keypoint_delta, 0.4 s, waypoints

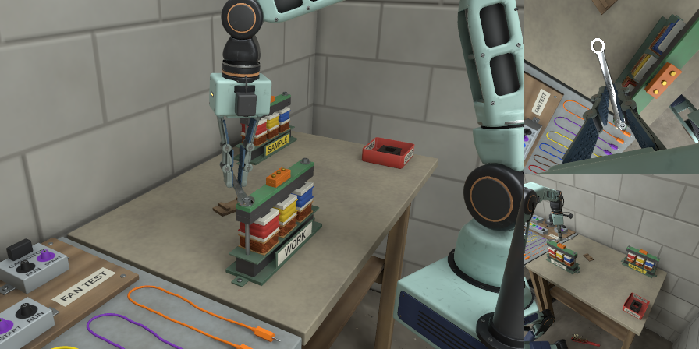R -49 358 810, -7 100 1, 96 6 29, 13. Base. Camera 530, 0 40 91, 100 0 0

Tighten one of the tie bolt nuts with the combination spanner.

R507500502526502503502498496 B500500500
